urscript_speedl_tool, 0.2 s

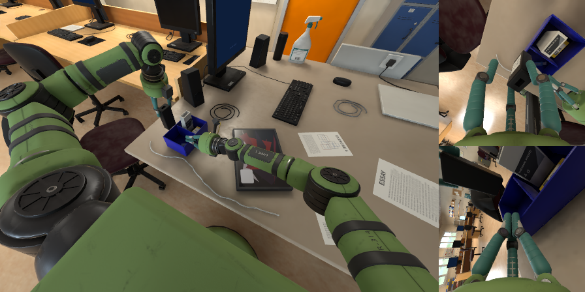R -132 500 409, -81 33 48, 58 47 66, 2. L -235 391 481, -19 97 15, 88 10 46, 56. Camera 586, 0 80 59, 100 0 0

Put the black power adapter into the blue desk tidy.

speedl(in_tool([0.000, 0.000, 0.000, 0.00, 0.00, 0.00]), a=5) # right
rq_move(255) # right
speedl(in_tool([-0.055, 0.002, 0.080, 0.01, -0.08, -0.05]), a=5) # left
rq_move(137) # left
